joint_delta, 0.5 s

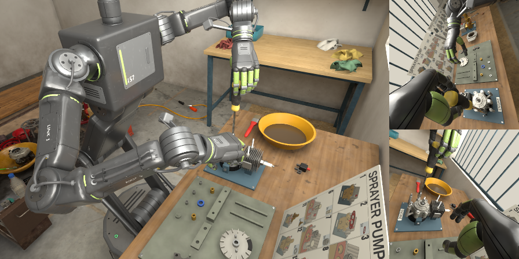R joints 44 46 -33 103 92 -69 -21, 477 -140 1013, -3 33 -95, 49 83 27, 46, tips 15 16 124, 23 77 125, 6 77 125, -10 40 66, -21 39 59. L joints 109 46 -93 115 101 -58 10, 423 68 1114, -1 1 -100, -49 87 1, 23, tips 14 -28 123, 20 -65 125, 3 -66 126, -13 -60 121, -28 -62 109. Torso joints 450. Base. Camera 651 -596 1476, -40 70 -60, 87 48 -2

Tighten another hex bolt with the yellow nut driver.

Rt500500500i499500500m500500500r500500500l500500500 L481502512487527500430485t503464484i500524491m501513495r500499500l500500500 B500500500
